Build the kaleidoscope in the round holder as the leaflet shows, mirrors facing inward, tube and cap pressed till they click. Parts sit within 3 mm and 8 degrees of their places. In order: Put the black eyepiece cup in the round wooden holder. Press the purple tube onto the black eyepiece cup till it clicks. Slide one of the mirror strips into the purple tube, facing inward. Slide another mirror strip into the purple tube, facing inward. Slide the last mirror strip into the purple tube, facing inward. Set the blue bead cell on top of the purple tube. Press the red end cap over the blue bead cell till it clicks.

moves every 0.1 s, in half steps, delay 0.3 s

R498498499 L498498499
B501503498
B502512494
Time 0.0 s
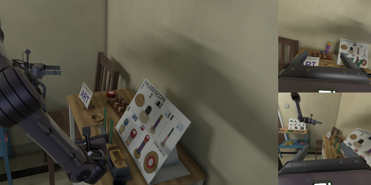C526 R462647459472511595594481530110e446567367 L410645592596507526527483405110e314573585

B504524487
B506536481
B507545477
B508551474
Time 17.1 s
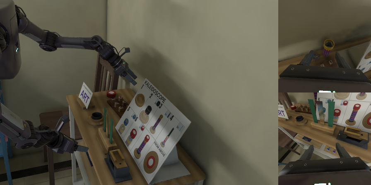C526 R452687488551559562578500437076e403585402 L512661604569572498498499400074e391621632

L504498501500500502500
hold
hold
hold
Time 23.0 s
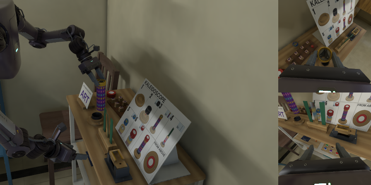C526 R453687481551557564578500437076e401582401 L461655575557576469452500412049e366621643

hold
hold
L498508501
L500520502
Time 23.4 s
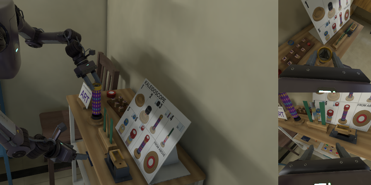C526 R453687481551558564578500437076e401582401 L459659574556577468450500414049e363621643

L500524502
L500520502
L498510501
hold
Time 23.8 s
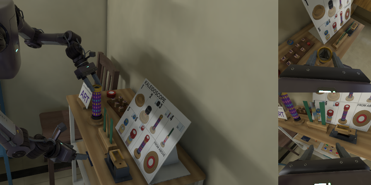C526 R453687481551557564578500437076e401582401 L459662574556577468450500414050e362622643

hold
hold
L498510501
L498520501
L498518501
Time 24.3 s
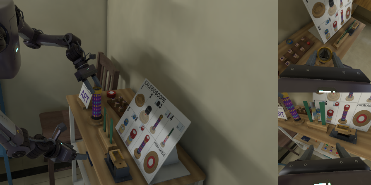C526 R453687481551558564578500437076e401582401 L459664574556577468450500414050e361622643

L498514501e496510493
L498512500
L496514499
L498518501
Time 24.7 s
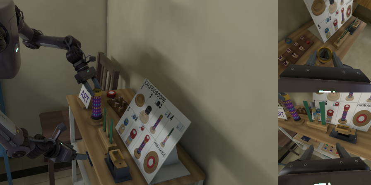C526 R453687481551558564578500437076e401582401 L459667574556577468450500414050e360623642

L498524501
hold
hold
hold
